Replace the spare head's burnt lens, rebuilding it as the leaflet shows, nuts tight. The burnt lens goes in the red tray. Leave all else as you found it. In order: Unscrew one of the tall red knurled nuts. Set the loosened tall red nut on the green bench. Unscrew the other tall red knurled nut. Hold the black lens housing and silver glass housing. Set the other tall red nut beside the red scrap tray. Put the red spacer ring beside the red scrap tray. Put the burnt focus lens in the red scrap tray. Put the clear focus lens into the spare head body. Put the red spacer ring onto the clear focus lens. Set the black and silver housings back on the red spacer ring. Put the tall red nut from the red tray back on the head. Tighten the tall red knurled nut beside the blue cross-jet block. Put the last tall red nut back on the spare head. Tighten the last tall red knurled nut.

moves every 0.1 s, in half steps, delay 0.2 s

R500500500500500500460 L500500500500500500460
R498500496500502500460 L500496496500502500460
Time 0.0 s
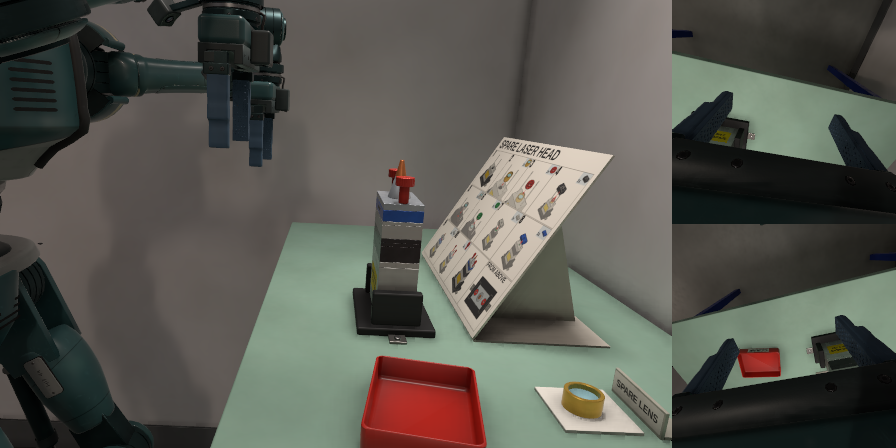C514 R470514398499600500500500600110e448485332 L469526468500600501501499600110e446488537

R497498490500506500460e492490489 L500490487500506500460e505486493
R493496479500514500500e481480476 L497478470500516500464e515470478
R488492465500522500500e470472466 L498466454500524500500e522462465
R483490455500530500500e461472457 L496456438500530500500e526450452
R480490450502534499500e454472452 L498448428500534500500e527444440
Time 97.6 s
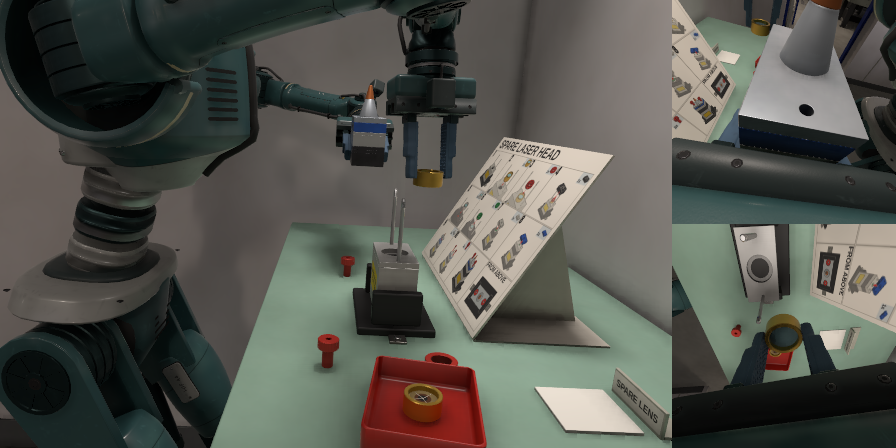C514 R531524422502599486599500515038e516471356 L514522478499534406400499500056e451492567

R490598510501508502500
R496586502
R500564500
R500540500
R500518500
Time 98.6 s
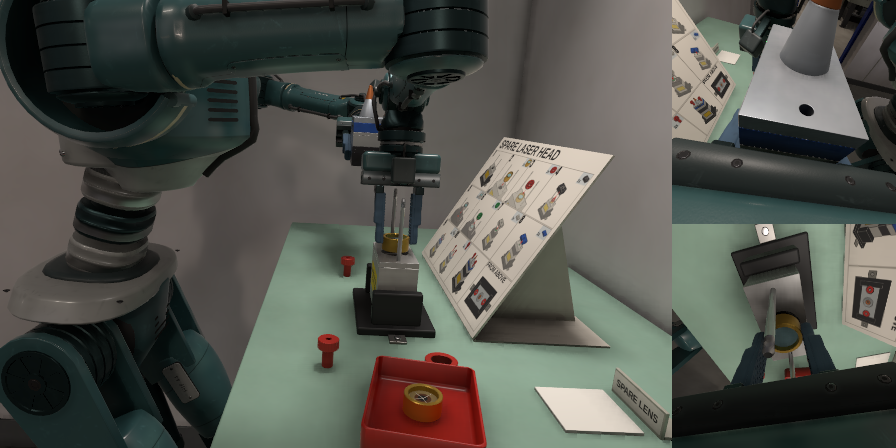C514 R524550430500599486600501501038e520483364 L515522478499534406400499500056e451492567

R500512500
R499512498
R499512498
R499512498
R500506500
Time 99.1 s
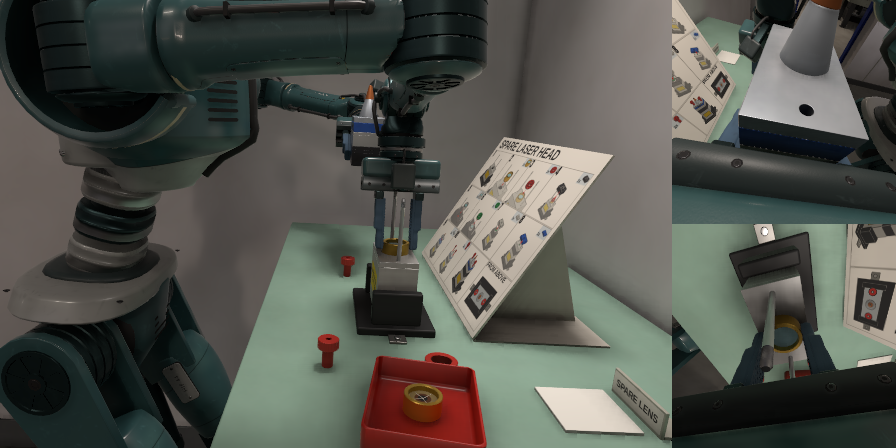C514 R524552430500599486600501501038e520485364 L514522478499534406400499500056e451492567

hold
hold
R500504500500500500517
hold
hold
hold
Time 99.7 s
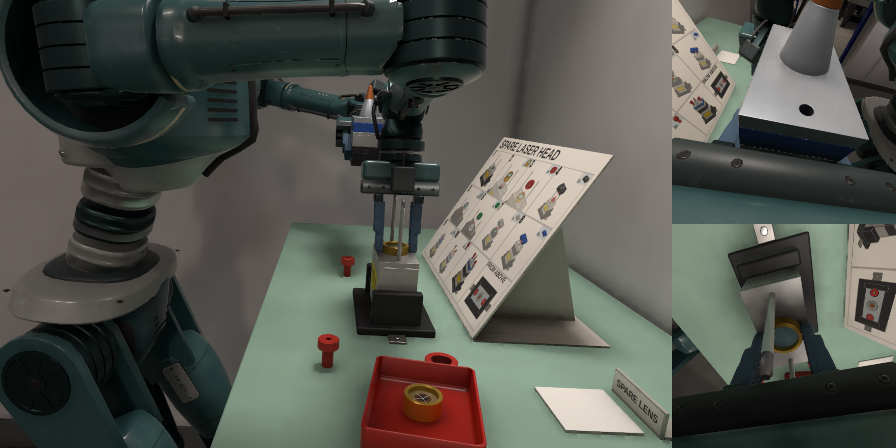C514 R525553430500599486600500501043e520485365 L514522478499534406400499500056e451492567

R493498499
R493486499
R497458499
R498428501
R500406496
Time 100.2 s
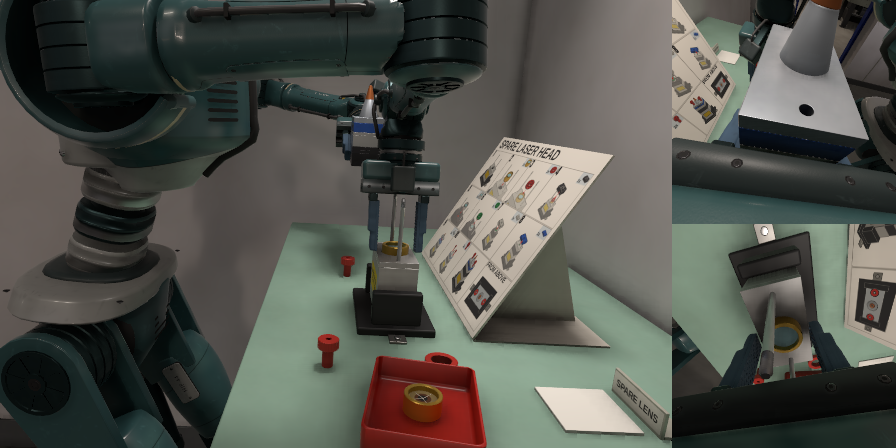C514 R524552431499599486600501501055e520485364 L515522478499534406400499500056e451492567

R501396486
R509410461
R518440427
R524470401500500500500e472486410
R528490392
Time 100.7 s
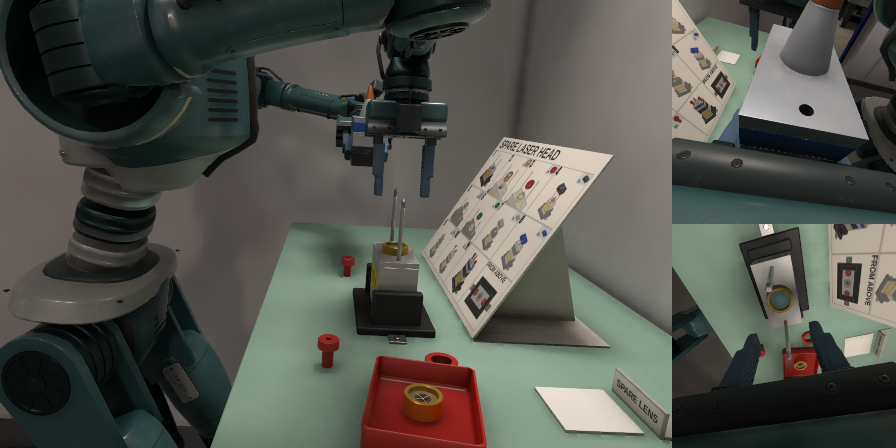C514 R525530427500599486600500501055e518474360 L514522478499534406400499500056e451492567

R528508392
R527526394
R523550408
R519576426
R513596452
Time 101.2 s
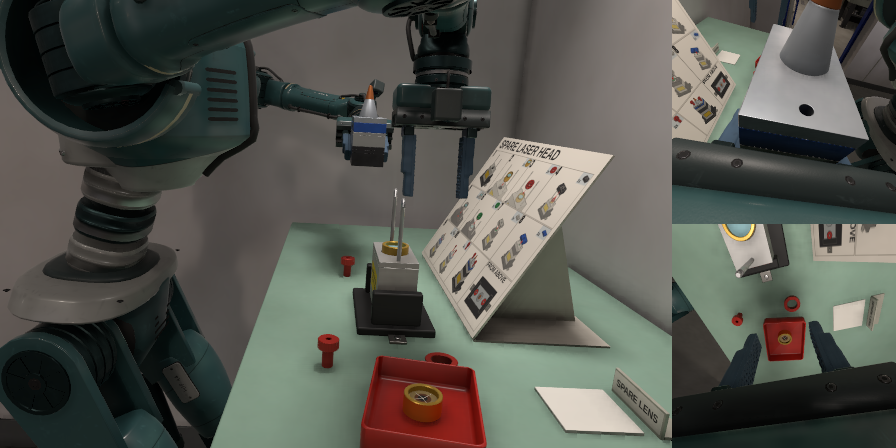C514 R532528401500599486600500501055e509475337 L514522478499534406400499500056e451492567

R507608476499500498500
R502608492e503544496
R501602497e507542505
R500580500e507532505
R498556501
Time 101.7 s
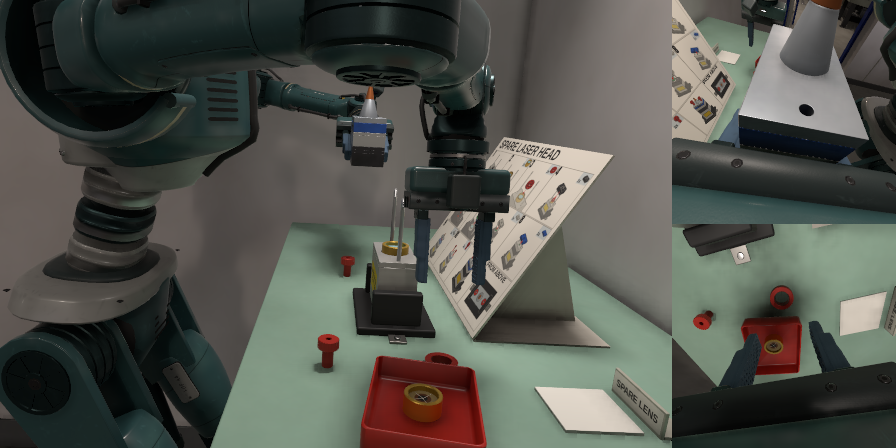C514 R535553389500599486600500501055e506487329 L515522478499534406400499500056e451492567

R500528500
R500510500
hold
hold
hold
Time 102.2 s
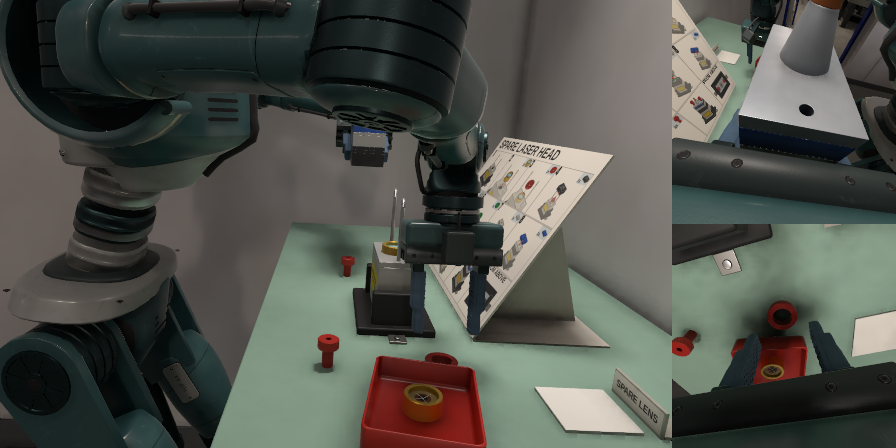C514 R535566389500599486600500501055e507493330 L514522478499534406400499500056e451492567

R499508498500500500497
R499520498
R497536499
R498546501
R498542501
R500530500
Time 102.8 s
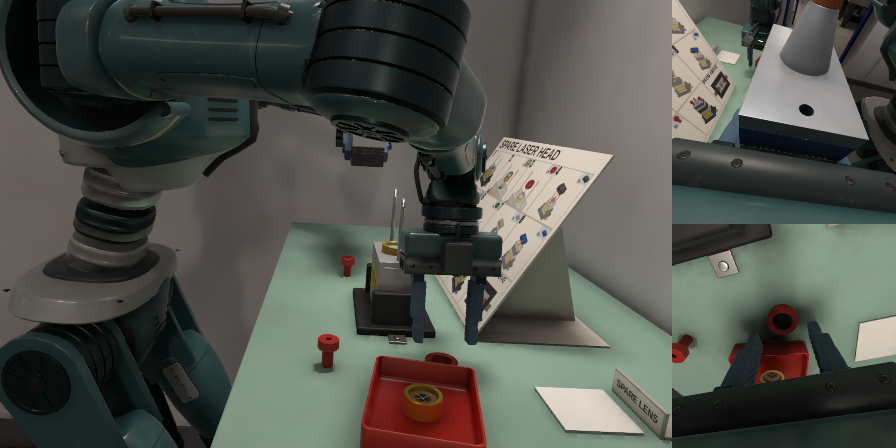C514 R535570389500599486600500501052e507495330 L514522478499534406400499500056e451492567

R500514500
hold
hold
R499500498500500500476
hold
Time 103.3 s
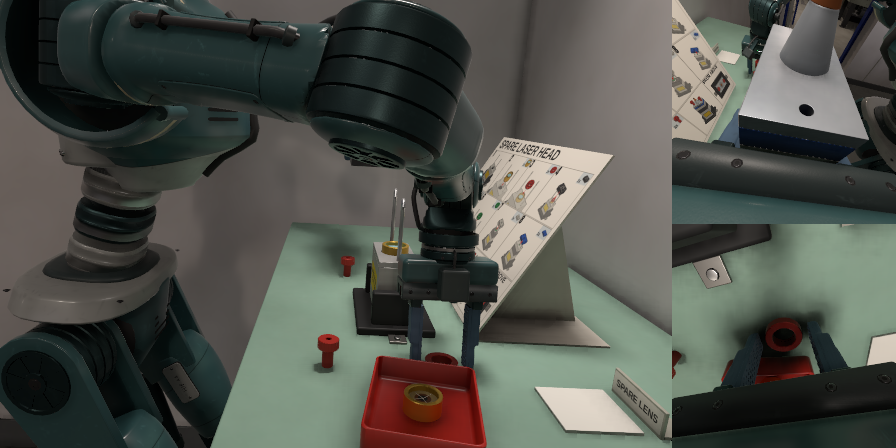C514 R535577390500599486600500501052e508498332 L515522478499534406400499500056e451492567

hold
hold
R498498501
R498488501
R499474503
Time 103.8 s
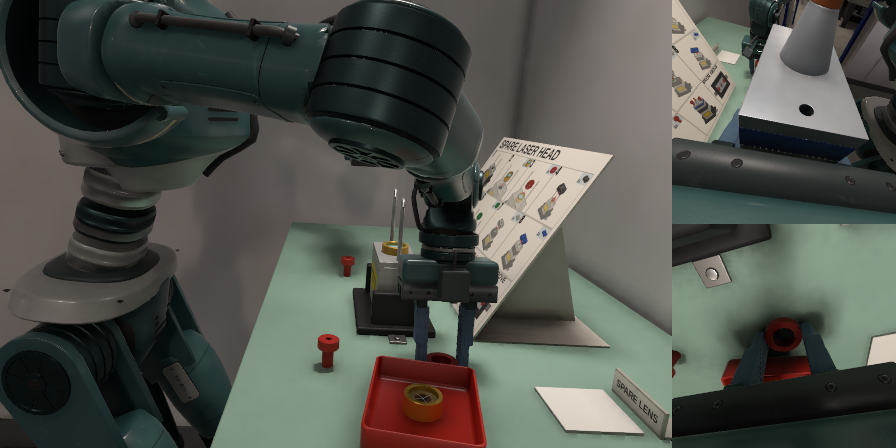C514 R535577389500599486600500501038e508498331 L515522478499534406400499500056e451492567

R497448504
R497424506
R496404509
R497396511
R497392511e499444503
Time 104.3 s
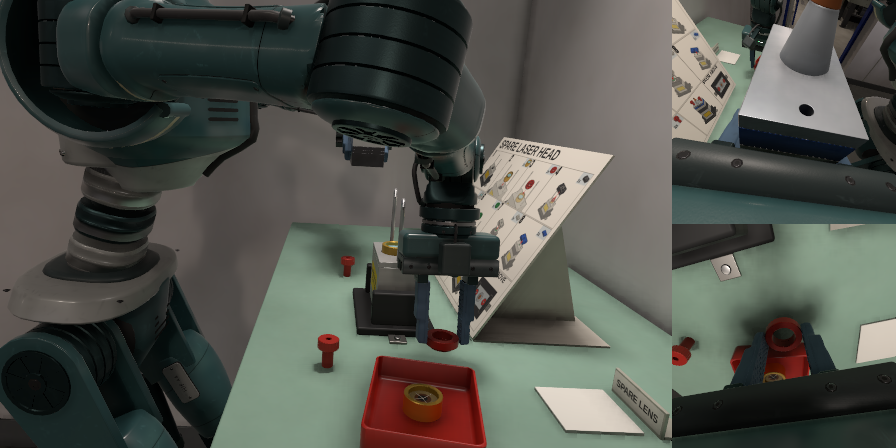C514 R534567390500599486600500501038e507494331 L515522478499534406400499500056e451492567

R495394512
R491396521
R488402533
R483418557
R478438578
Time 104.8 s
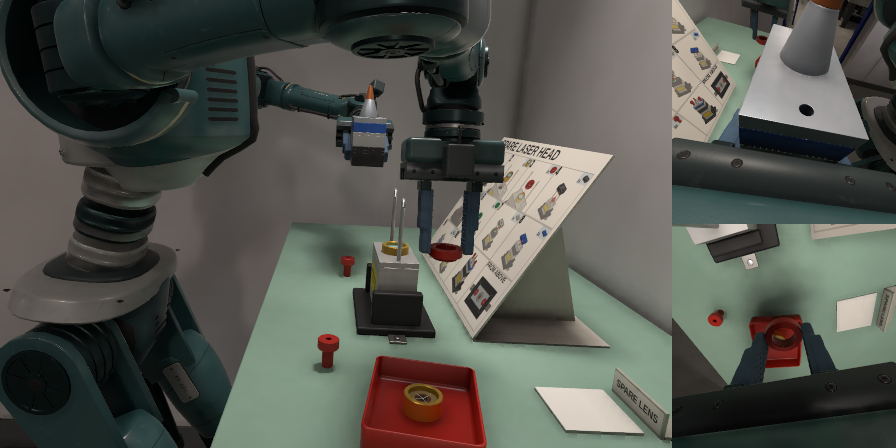C514 R534540394500599486600500501038e507481332 L515522478499534406400499500056e451492567

R475464593
R474482600e531476588
R472498604
R472512597
R479546575
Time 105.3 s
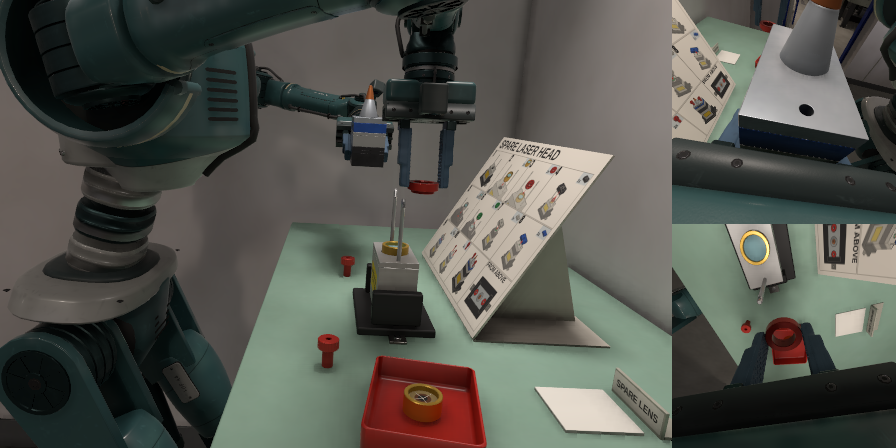C514 R529525414500599485600500501038e514472349 L515522478499534406400499500056e451492567

R488576545
R494586519
R498576505
R500556500
R499536498
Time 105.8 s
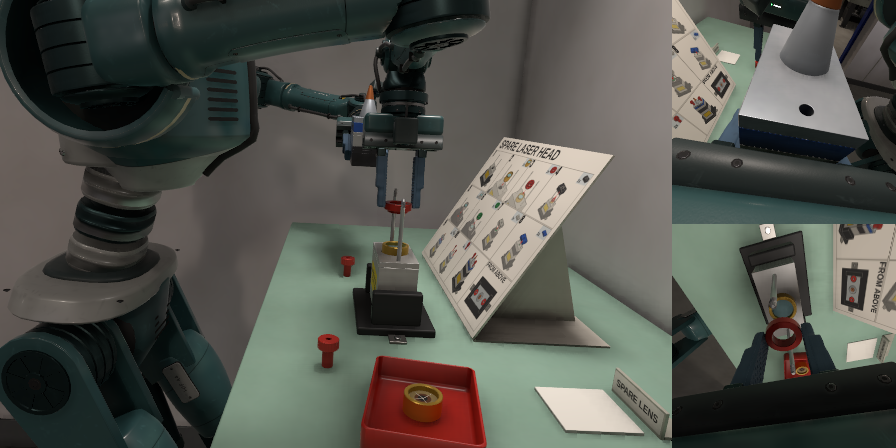C514 R524538431500599485600500501038e519478364 L515522478499534406400499500056e451492567

R499516498
hold
hold
hold
R500506500
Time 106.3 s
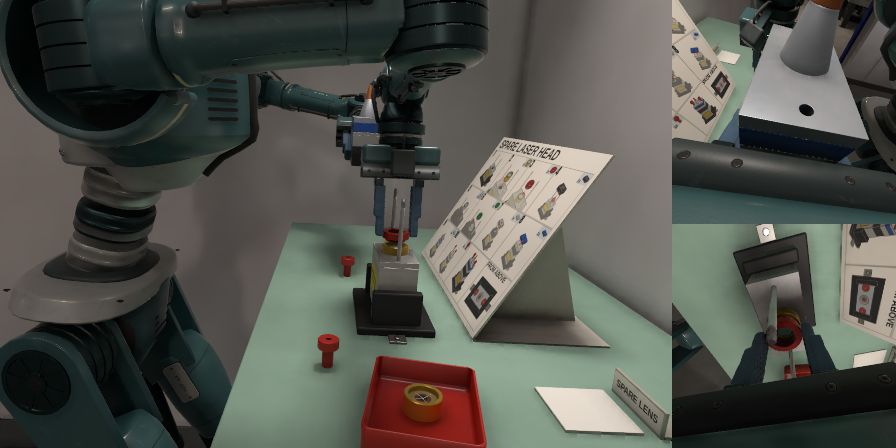C514 R524547431500599486600500501038e520482364 L515522478499534406400499500056e451492567

R502512499
R500514500
R500512500
hold
R499504498
hold
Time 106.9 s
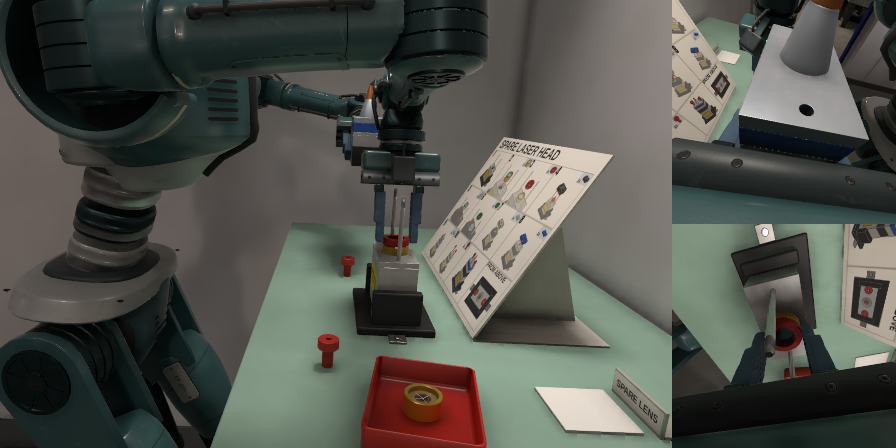C514 R524550431500599486600500501038e520484365 L515522478499534406400499500056e451492567

hold
R499504498500500500515
hold
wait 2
R498492501
R500480500
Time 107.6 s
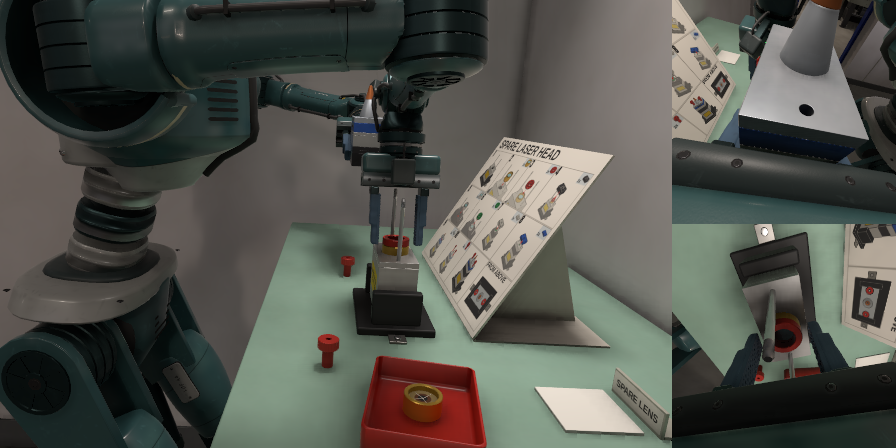C514 R524550431500599486600500501053e520484365 L515522478499534406400499500056e451492567

R500460500
R499434498
R497412499502496499500
R497400499502490499500
R495408491501482502492
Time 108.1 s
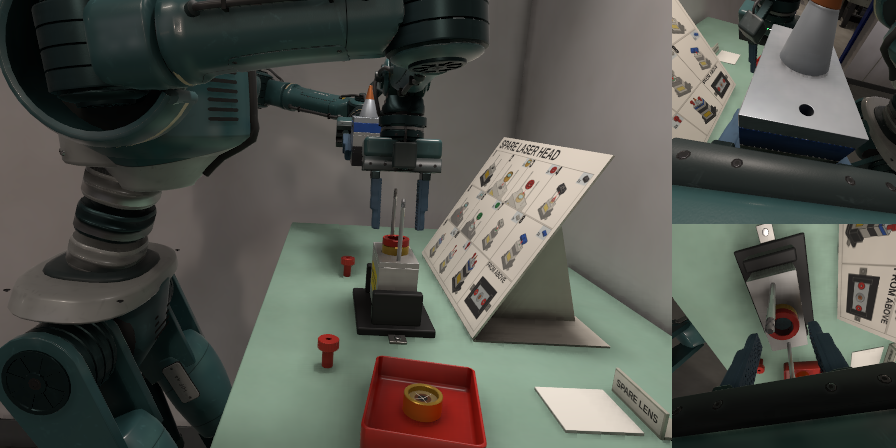C514 R524542431500599486600500501053e519480364 L515522478499534406400499500056e451492567

R492432481501472502500
R491460471501464502500
R490480465502462504500
R491490462502462504500e489498458
R491494462502462504500
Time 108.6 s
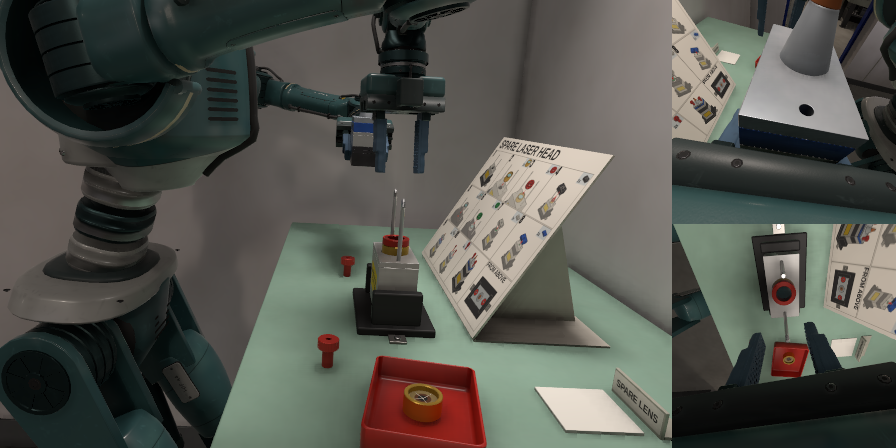C514 R523523427502599488598500521045e517471359 L514522478499534406400499500056e451492567

R490496460502462504500
R490496460502464504500
R491498462501464502500 L501494493
R489496463501462502500 L502494483
R489496463502462504500 L506494460
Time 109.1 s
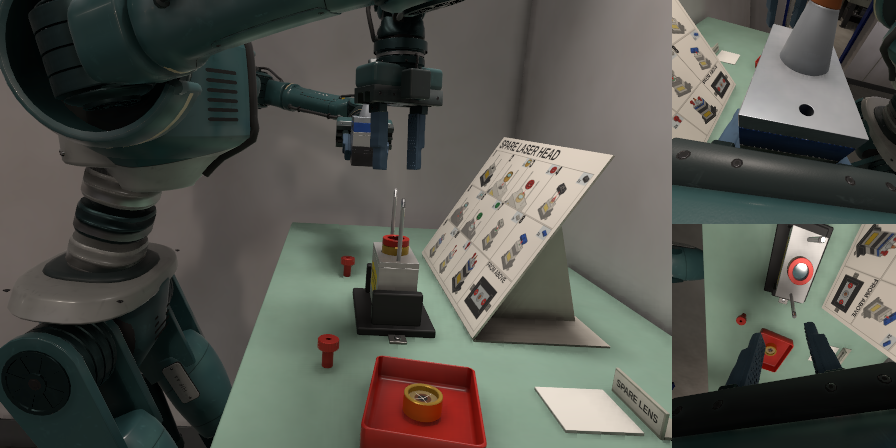C514 R521521417503600491585502552045e514472348 L514522478499534406400499500056e451492567

R491496462502464504500 L512494434
R491496462504464503500 L516494412
R490496460502462504500 L519494401497500499500
R488496461502462504500 L518494397
R488498461502462504500 L519494397
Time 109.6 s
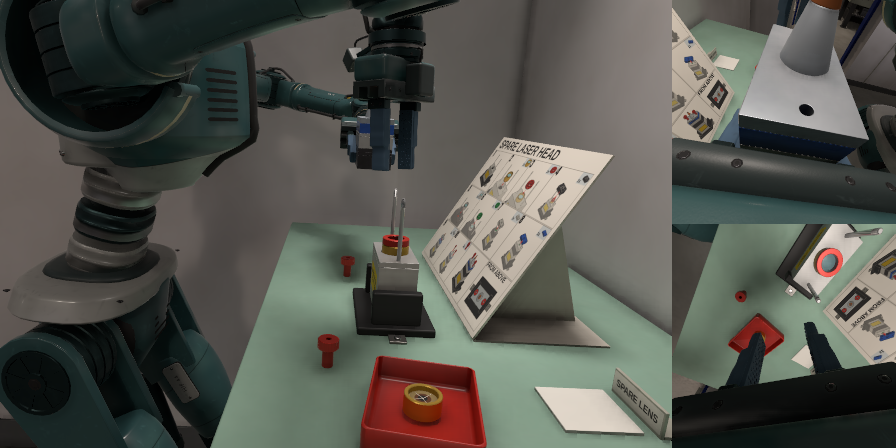C514 R519520408504600494563502578045e509475337 L517522465499534406400499500056e461492565

R488496461501462502500 L519494397
R491496462501464502500 L520492398
R489496463502464504500e471506463 L518494411e587464442
R489496463502462504500 L515496431
R489496463501464502500 L510504456
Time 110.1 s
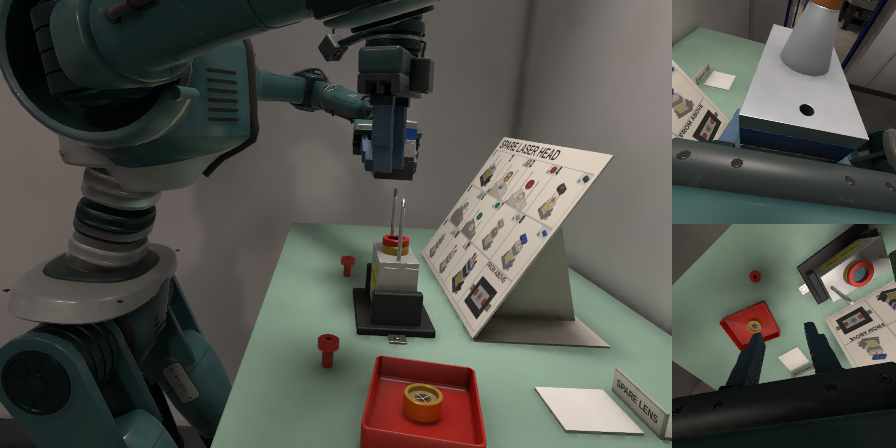C514 R516519398503600497533502594045e503479327 L522522438499534406400499501056e486492554

R491496466501468502500 L503510480
R493496474501474502500 L503510496
R493498483501482502500 L501504502
R495500491501490502500
hold
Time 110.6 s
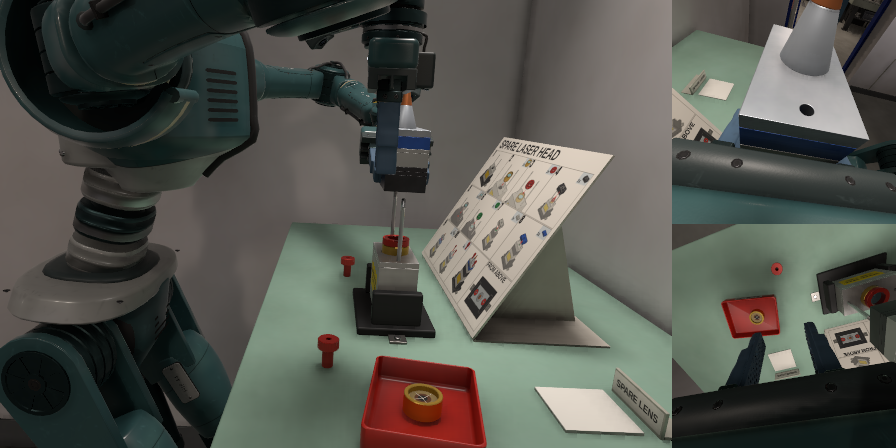C514 R514518389501600500504500600045e496481319 L524525428499534406400499500056e496489547

hold
L499494503
hold
L498498501
L500504500
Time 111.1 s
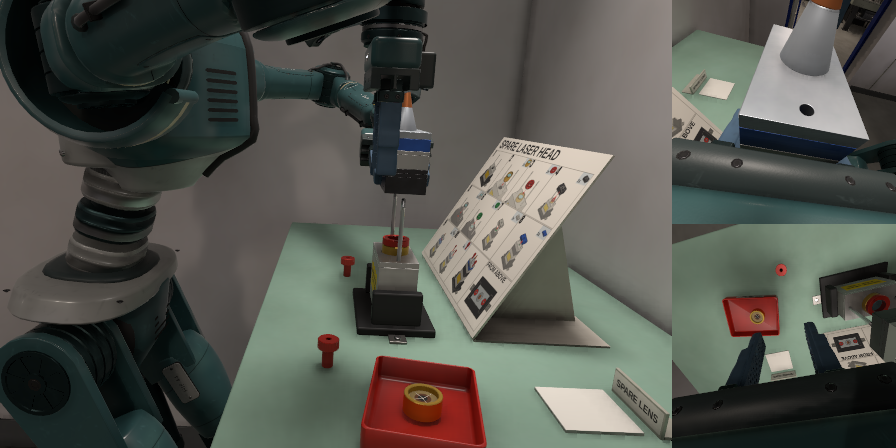C514 R513518388500600500499500600045e495482318 L524525428499534406400499500056e496489547

L500510500
L501510502
L498506501
L498500501
L498498501
